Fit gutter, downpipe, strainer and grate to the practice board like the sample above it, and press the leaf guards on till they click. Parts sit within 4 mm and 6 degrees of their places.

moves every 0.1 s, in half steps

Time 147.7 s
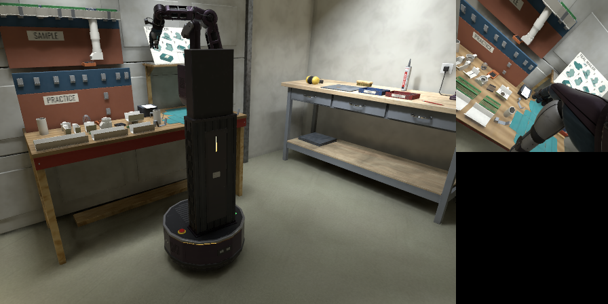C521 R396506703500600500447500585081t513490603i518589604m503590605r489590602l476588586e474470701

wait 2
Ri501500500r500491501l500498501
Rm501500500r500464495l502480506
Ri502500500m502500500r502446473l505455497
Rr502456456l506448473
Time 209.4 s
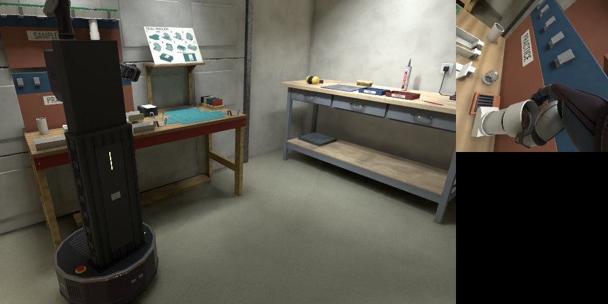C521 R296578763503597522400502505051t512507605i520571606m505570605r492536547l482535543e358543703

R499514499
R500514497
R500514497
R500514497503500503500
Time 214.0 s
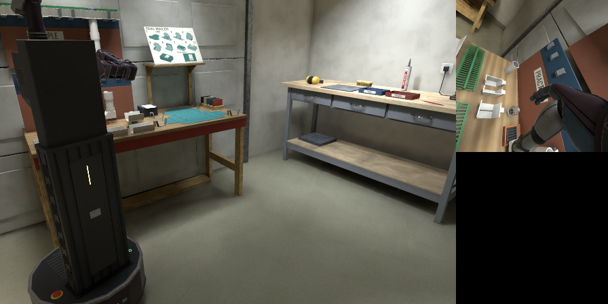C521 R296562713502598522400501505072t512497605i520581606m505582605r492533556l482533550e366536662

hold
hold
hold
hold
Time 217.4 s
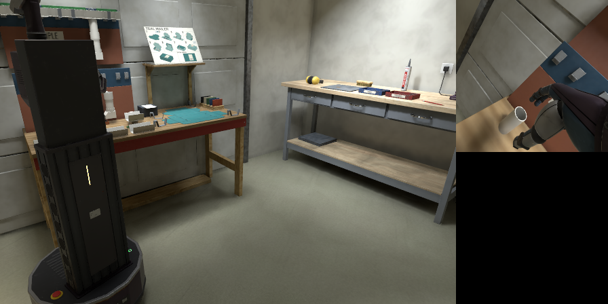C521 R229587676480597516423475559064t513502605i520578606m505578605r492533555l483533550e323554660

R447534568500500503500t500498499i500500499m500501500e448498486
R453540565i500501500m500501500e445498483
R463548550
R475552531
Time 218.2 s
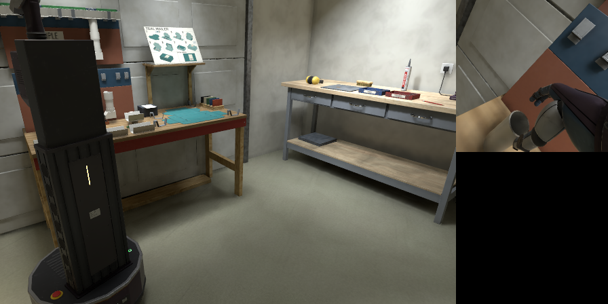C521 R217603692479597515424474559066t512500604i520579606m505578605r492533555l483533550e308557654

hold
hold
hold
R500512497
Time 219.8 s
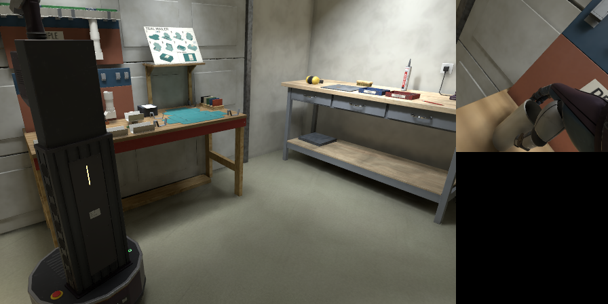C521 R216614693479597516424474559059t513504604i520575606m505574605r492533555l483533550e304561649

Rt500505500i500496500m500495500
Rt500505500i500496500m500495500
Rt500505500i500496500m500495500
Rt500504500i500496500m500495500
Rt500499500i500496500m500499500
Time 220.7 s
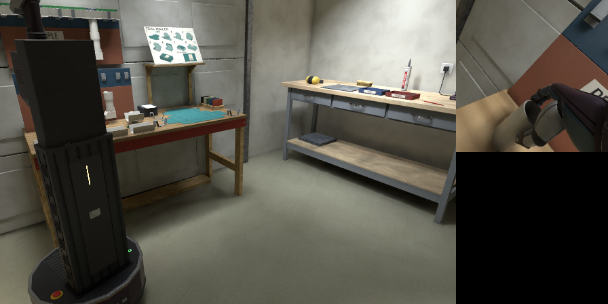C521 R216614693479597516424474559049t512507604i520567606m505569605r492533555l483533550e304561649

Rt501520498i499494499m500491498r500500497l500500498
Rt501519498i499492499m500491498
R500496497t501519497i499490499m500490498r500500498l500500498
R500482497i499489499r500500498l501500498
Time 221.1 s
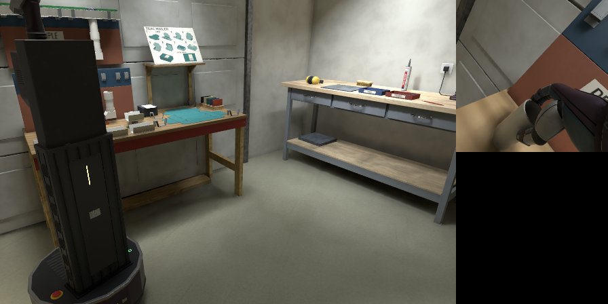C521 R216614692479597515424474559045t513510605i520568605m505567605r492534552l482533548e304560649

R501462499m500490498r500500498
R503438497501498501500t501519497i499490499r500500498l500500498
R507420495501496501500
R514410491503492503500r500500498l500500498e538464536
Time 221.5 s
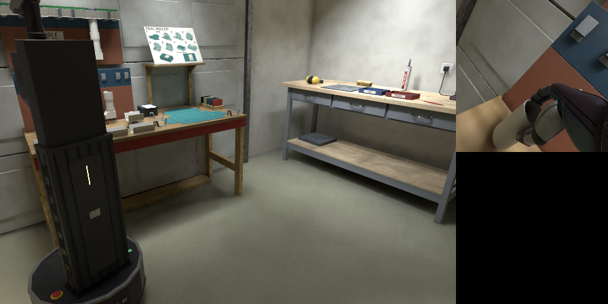C521 R216605692479596516423473558045t513510604i520567605m505567605r492533551l482533546e309557654

R519406488504488504500e546460538
R525404484504486504500
R526402483504484504500r500501499l500501499
R525400484506484505500
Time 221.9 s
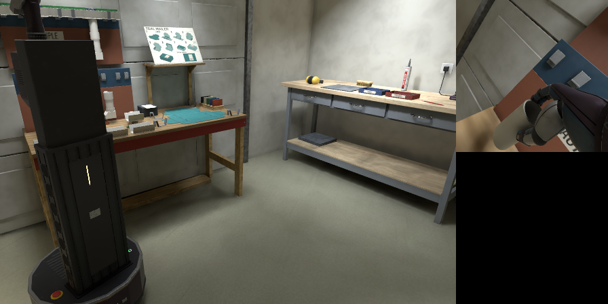C521 R221582690474595517419469550045t513510605i520567605m505567605r492534549l482533544e319549661

R523402483506484505500
R523404483505484507500
R525406484505484507500r499501499l500501499
R520420486504486504500e529462512
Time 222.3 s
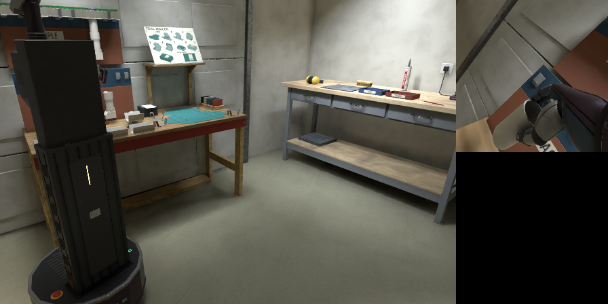C521 R226562687467593518416463539045t513510605i520567605m505567605r492534548l482534543e326541665

R515444489503490503500e519468509
R507470493
hold
hold
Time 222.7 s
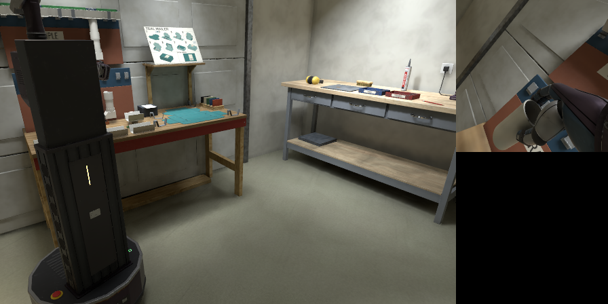C521 R228555686466592518414461535045t513510605i520567605m505567605r491535547l482535543e329537666

R500498497
hold
B500494496
B499483489
B498472481
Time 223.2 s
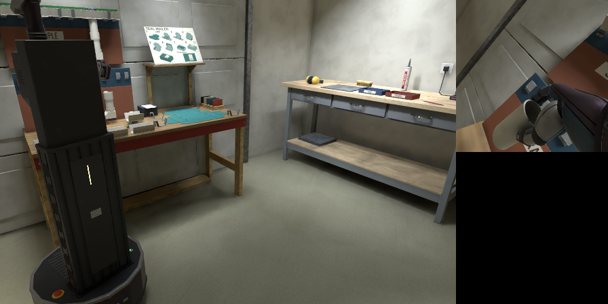C521 R231555689466592518415462536045t513510605i520567605m505567605r491535547l482535543e333537669

B498462474
B497454468
B496449465
B496446463
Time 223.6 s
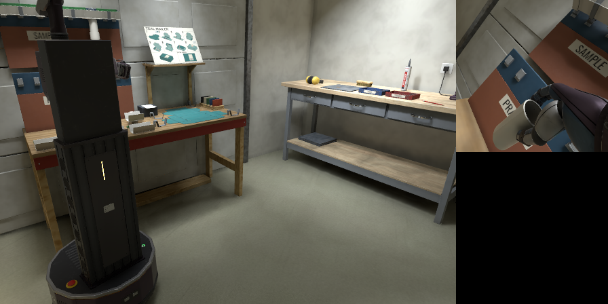C521 R259555713468592521419462544045t513510605i520567605m505567605r491535547l482535543e357537682

B496445462
B496448464
B497453467
B498459472
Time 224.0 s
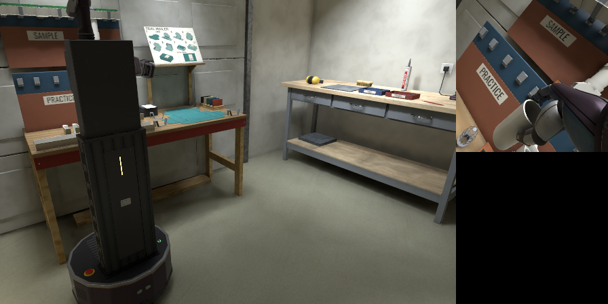C521 R293555736470592524424461552045t513510605i520567605m505567605r491535547l482535543e387537695

B498468478
B499479486
B499491494
hold
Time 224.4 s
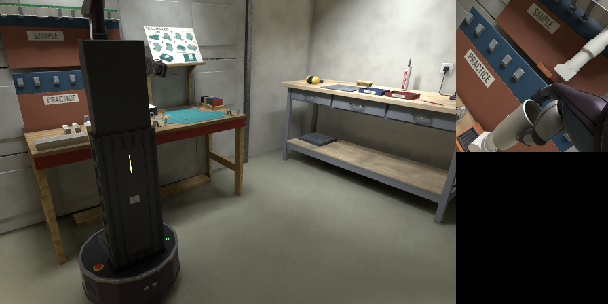C521 R309555745471592526426461556045t513510605i520567605m505567605r491535547l482535543e400537699

hold
hold
hold
hold
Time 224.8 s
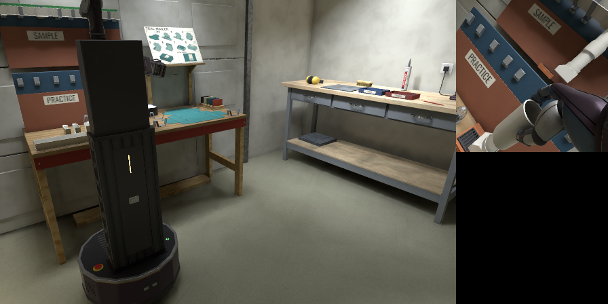C521 R308555744471592526426462556045t513510605i520567605m505567605r491535547l482535543e400537699

hold
hold
R486498522
R473500548
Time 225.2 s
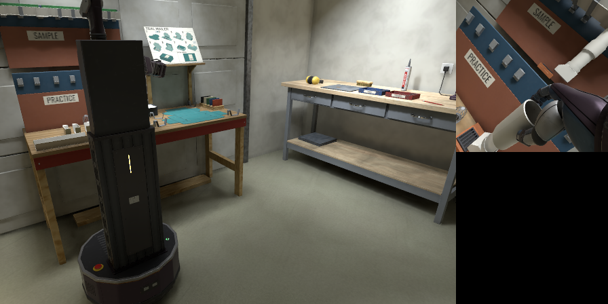C521 R308555745471592526426462556045t513510605i520567605m505567605r491535547l482535543e398537699

R462506560
R459512558
R469510544503502500500
R479508527
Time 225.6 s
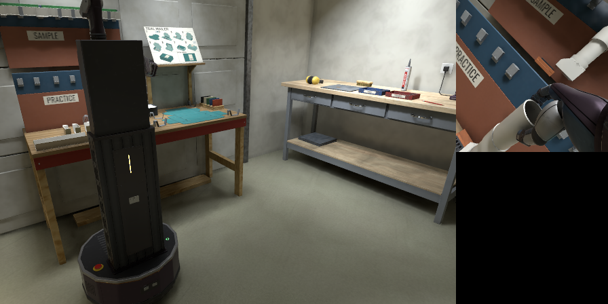C521 R299557758472592526426462556045t513510605i520567605m505567605r491535547l482535543e385536699

R488504513
R493502507t500520497r500501499
hold
hold
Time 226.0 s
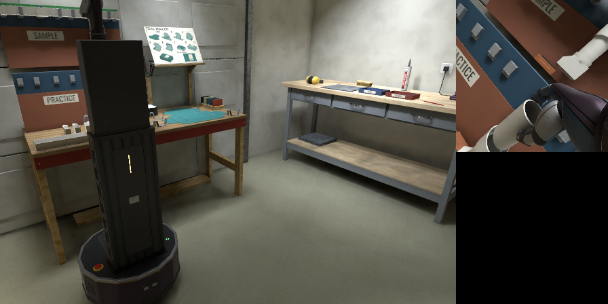C521 R298558761472592526427461556045t512510605i520567605m505567605r491536547l482535543e382536699

hold
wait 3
R501498496
hold
hold
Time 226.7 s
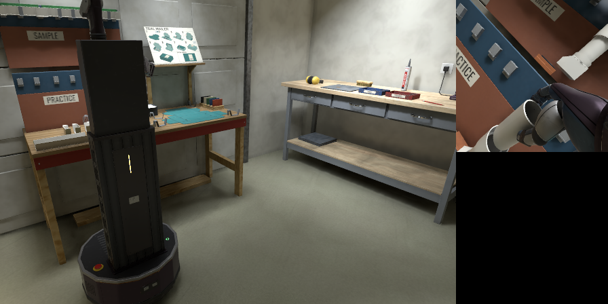C521 R298558761472592527427461556045t512510605i520567605m505567605r491536547l482535543e382536699

hold
R500504494500498500500
R501510493
R502510494
R501506496499500499500
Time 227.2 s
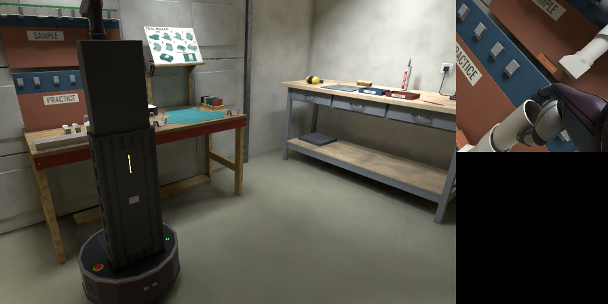C521 R298560760471592526426461555045t512510605i520567605m505567605r491536547l482535543e383537699

R500502494
R500500494496500496500
R496502504490500491500
R489504512482500487500t502520497
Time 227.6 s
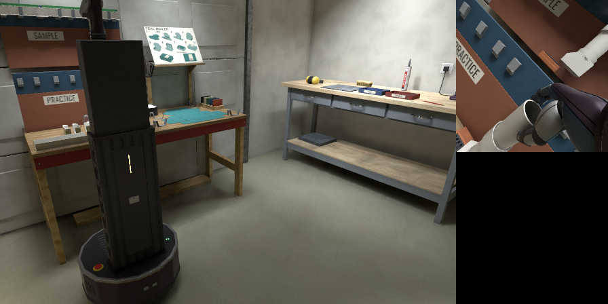C521 R298561761475594522425466557045t512510605i520567605m505567605r491536547l482535543e380536699

R486514509484500488500
R490520505
R497520503
R500518500
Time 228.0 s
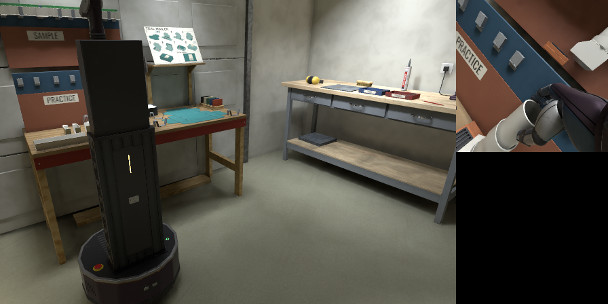C521 R296565762480597515423475559045t512510605i520567605m505567605r491536547l482535543e372535698

R500510497
hold
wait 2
Rt501510499i500495499m500495499
R500498497t500499500i500499500m500499500
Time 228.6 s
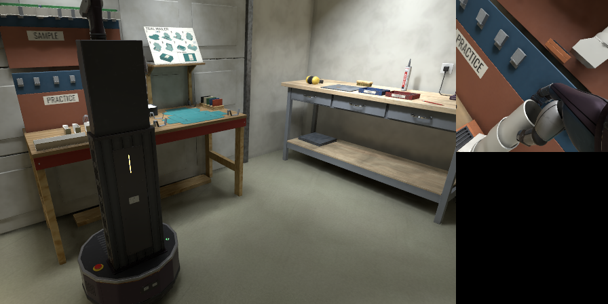C521 R296566762480597515423475559045t512509604i520567605m505567605r491536547l482535543e372535697

Rt500498500i500502500m500502500
Rt500496500i500504500m500504500
Rt500491500i500511500m500512500r500500501l500500501
Ri500510500r500498505l500499504
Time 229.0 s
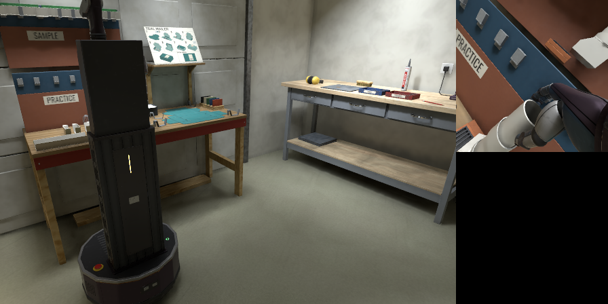C521 R296566762480597515423475559060t512502605i520575605m505575605r491536547l482535543e372535697

Rt500495500m500507500r500499504l500499503
Rr500498504l501499505
R500494497r500499504
R501474496l501499503
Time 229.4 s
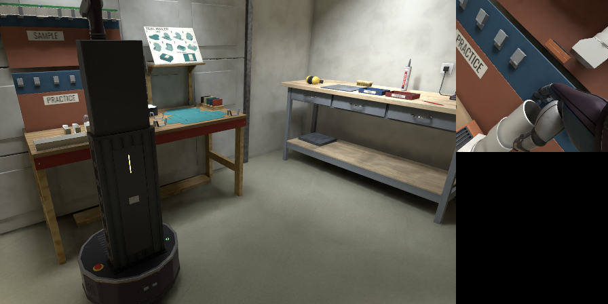C521 R296566762480597515423475559067t512499605i520579605m505579605r492533553l482533548e372535697

R501456493r500501503l500499502
R502450491r500500501
R504452493r500500501l500500501
R502470494
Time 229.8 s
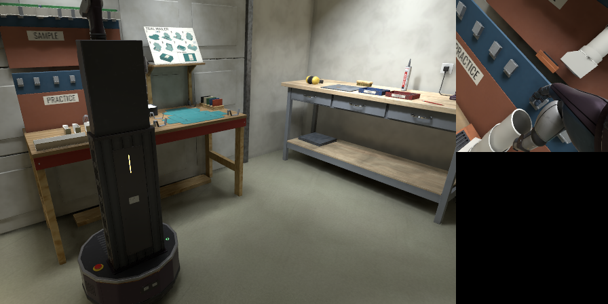C521 R297556762480597516423474559067t512499605i520579605m505579605r492533555l482533550e373531698

hold
hold
hold
R520496483503502503500t501511500i500488500m500488500e546500509
R546496469504506504500e589510512
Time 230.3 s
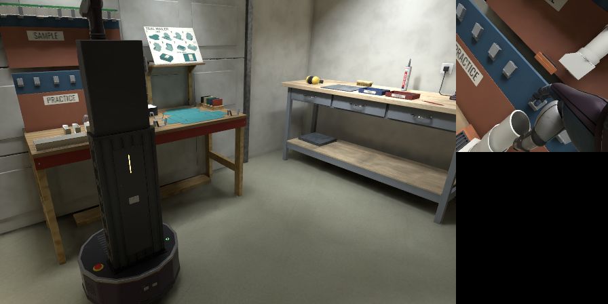C521 R298555761479596516424473559063t512501605i520577605m505577606r492533555l482533550e377531699

R574506459506508505500t500511500i500489500m500488500
R585520455506510508500t500510500i500493500
R585538458508510509500t500509500i500495500m500495500
R580554464509510508500t500503500i500495500m500495500
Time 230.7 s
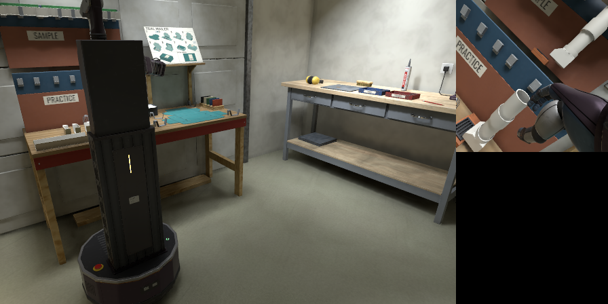C521 R315559753475594523430466563037t513515605i520564605m505564605r492533555l482533550e401536699

R572568470507510507500t500503500
R569578476506510508500t500503499i500497499m500497499
R564582482506510508500t500500499i500499500m500499500
R561586485507510507500t500501500
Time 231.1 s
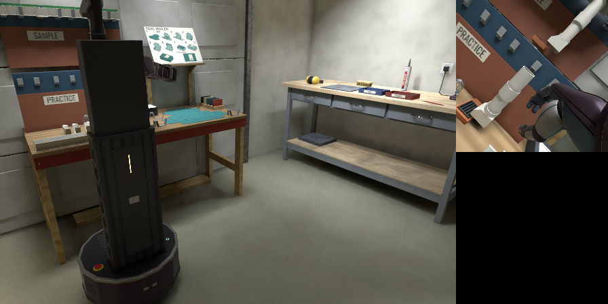C521 R329575749472591531437459566029t513518604i520560605m505560605r492533555l482533550e418544693

R557586487507510507500
R554586487507510507500
R552584490507508507500
R546584493507508507500
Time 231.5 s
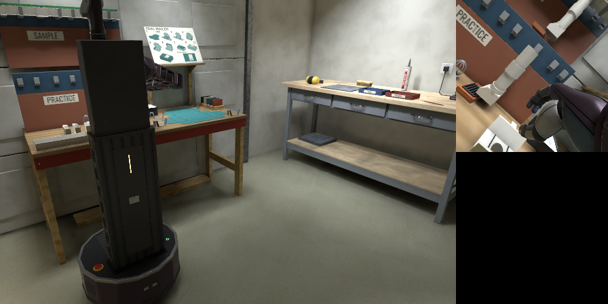C521 R341593747470588537444452567030t513518605i520561605m505560605r492533555l482533550e427553685

R534580498506508505500
R520574502e496544478
R507552504501502501500
R499532504
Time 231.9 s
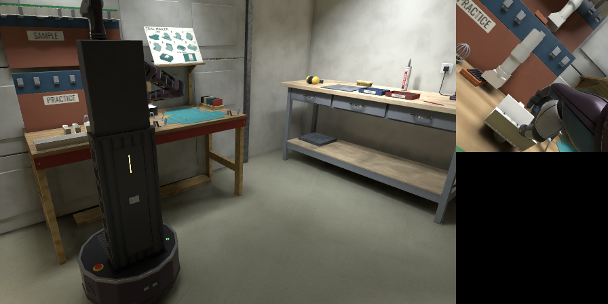C521 R347608748468586541448449568030t513518605i520561605m505560605r492533555l482533550e427562680

R497518503
R499510501
hold
hold
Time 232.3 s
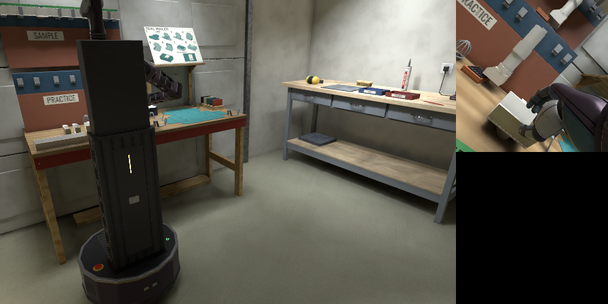C521 R346611748468586541448448568030t513518605i520561605m505560605r492533555l482533550e426565680

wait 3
R499498499
hold
hold
R495512503t500505500i500495500m500495500
R492524506
R492530506t500505500i500494500m500495500
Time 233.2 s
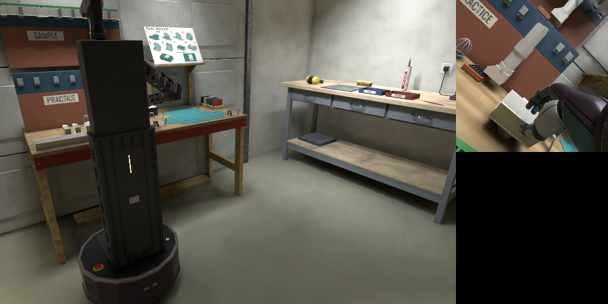C521 R345613749468586541448448568023t513522605i520557605m505557606r492533555l482533550e424566680

R493530507t500505500i500494500m500494500
R495524506i500494500m500495500
R496514502t500505500i500494500m500494500
R496506499t500505500i500494500m500494500
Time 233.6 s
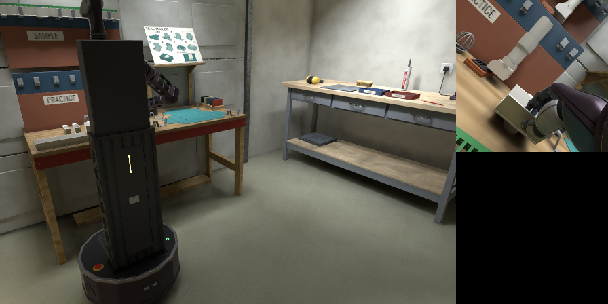C521 R345618751468586541448449568013t513526605i520551606m505551606r492533555l482533550e420570678

Rt500505500i500494500m500494500
R500498500t500505500i500494500m500494500
Rt500505500i499495500m500495500
Rt500502499i499497499m500498499
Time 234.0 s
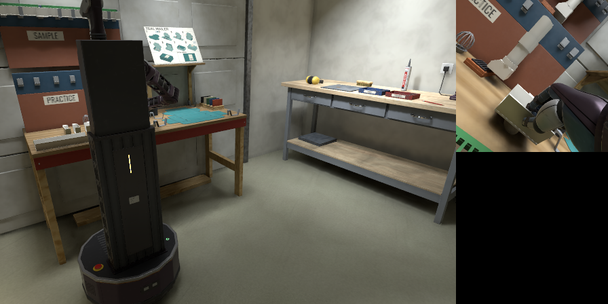C521 R344619751468586541448448568002t513531605i521545606m505545606r492533555l482533550e420571678

Rt502522490i497488494m499490493r500500499l500500499
Rt506539474i494480488m498482486r500500498l501500498
Rt510548459i493476484m498476482r500500497
R499494499i492479485l501500498
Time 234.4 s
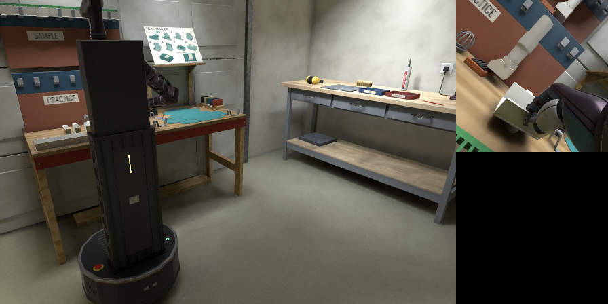C521 R344619751469586541448449568000t512533604i520542605m505544605r492533553l482533549e420571678

R499476499t510546461i492476484m497475481r500500498l501500498
R499454499t510544463i492474483r500500498
R496432496m497474480r500500498l500500498
R494412495
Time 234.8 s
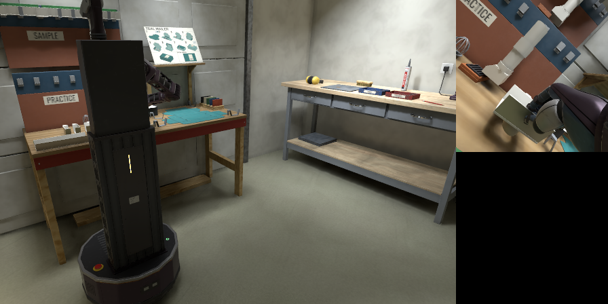C521 R344611751469586541448448568000t513534603i520543605m505544605r492533551l483533546e423565681

R485398492501500501500r500500498l500500498
R474394490e510444525
R465392491501500501500e500446527
R461390490r500501498l500501499
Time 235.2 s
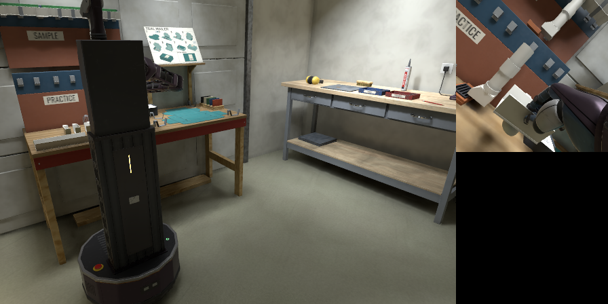C521 R339589749468585542449447568000t513534603i520543605m505544605r492533549l482533545e425553686

R462394488503500500500
R461394487
R455394487503498503500
R450394485
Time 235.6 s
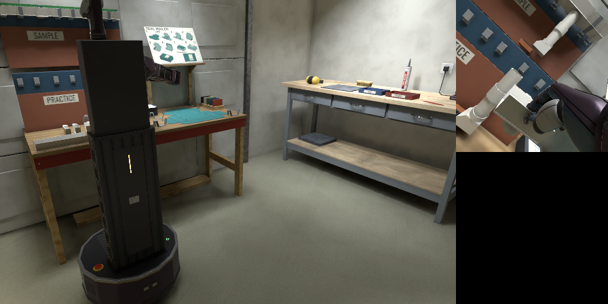C521 R331567747468584543449446567000t513534603i520543605m505544605r492534548l482534544e421546691

R445400483503500503500r500501499l500501499
R438404482504500504500e445474526
R430418491504500504500
R424432502
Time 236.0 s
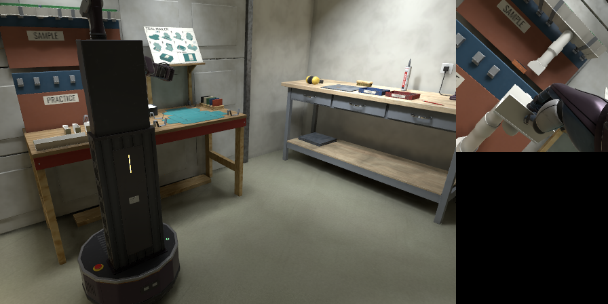C521 R318547745466583544450444566000t513534603i520543605m505544605r492535547l482535543e409541696

R428454521504500501500r499501500
R437476538
R453492538
R472498529
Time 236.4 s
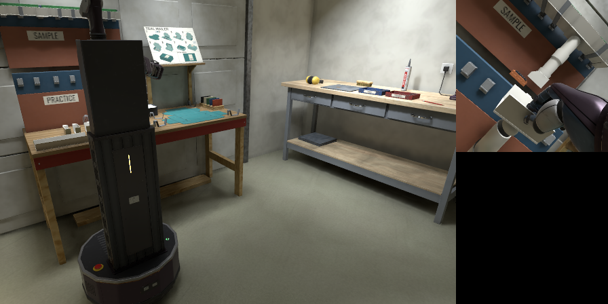C521 R305541751465582545450443565000t513534603i520543605m505544605r491536547l482535543e394539699

R487500515
R493500507
hold
hold
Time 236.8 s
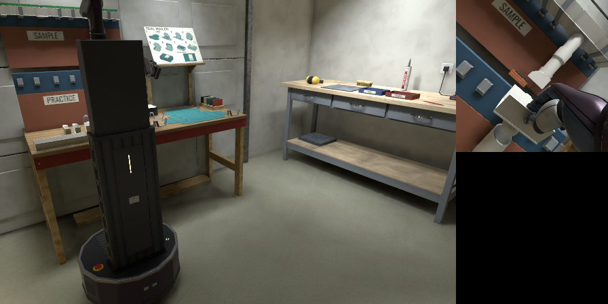C521 R303541754465582546450443565000t513534603i520543605m505544605r491536547l482535543e391539699

hold
Rt510544464i491473483m497473479
hold
hold
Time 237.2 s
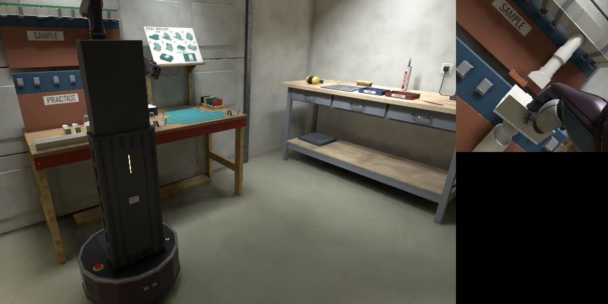C521 R303541754465582546450443565000t513534603i520543606m505544605r491536547l482535543e391539699

R501498496
hold
hold
hold
R496500499496506496500
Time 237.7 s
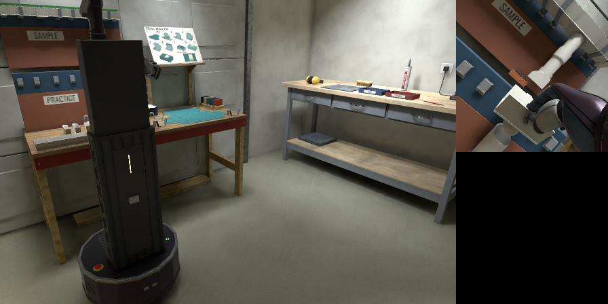C521 R303541754465582546450443565000t513534603i521543606m505544605r491536547l482535543e391539699

R493502502490510494500
R492504500491508495500
R497506497
R500506497500502497500
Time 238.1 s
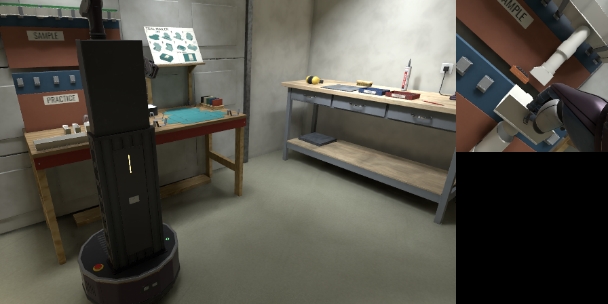C521 R302543754470585543452448570000t513534603i521543606m505544605r491536547l482535543e388538699

R500508497497502497500
R498504496499502499500
hold
hold
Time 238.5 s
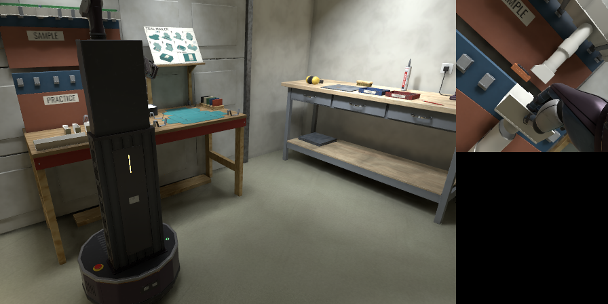C521 R302544755472586542452449571000t513534603i521543606m505544605r491536547l482535543e387539699

hold
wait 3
R501492496501498499500
R501486496
R502486494501498499500
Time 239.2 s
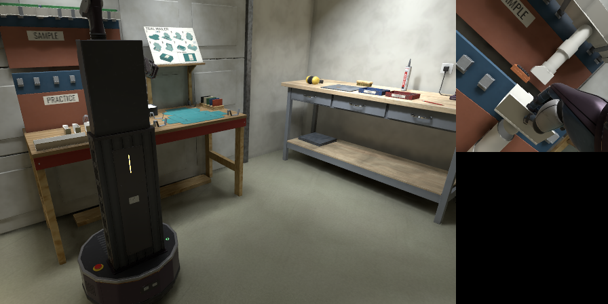C521 R302543754472586542451449571000t514534603i521543606m505543605r491536547l482535543e387538699

R501490496501498499500
R500494497
R500496497
hold
hold
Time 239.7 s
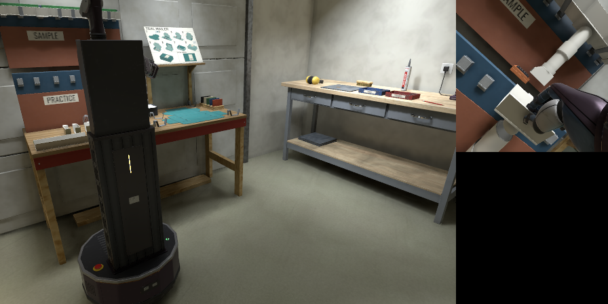C521 R302542754472586542450449570000t514534603i521543606m505543605r491536547l482535543e387537699

R499496499500496500500
R497496500499494499500
R499500501
R500504497
